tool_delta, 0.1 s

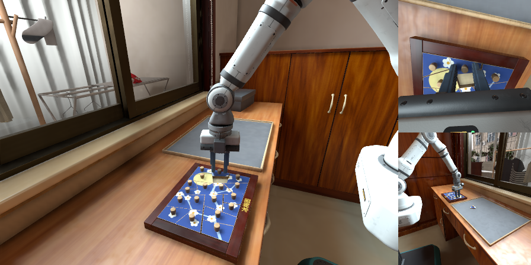R 54 327 509, -1 100 2, 99 1 -14, 26. Camera 369, -1 37 93, 100 3 0

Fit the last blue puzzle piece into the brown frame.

R513501483500500502500
